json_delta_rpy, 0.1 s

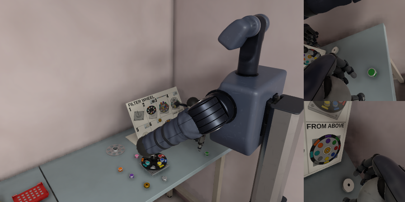R 475 -305 89, 0 0 -100, 39 -92 0, 32, tips 15 15 124, 15 79 125, 6 43 74, -10 40 66, -21 39 59. L 305 -145 74, -1 1 -100, -33 94 1, 21, tips 15 -21 124, 16 -72 125, 6 -44 74, -10 -40 66, -22 -39 59. Camera -285 844 891, 63 -65 -42, -72 -69 -3

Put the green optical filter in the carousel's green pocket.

{"left": {"position": {"x": -5.1, "y": -11.9, "z": -11.0}}}
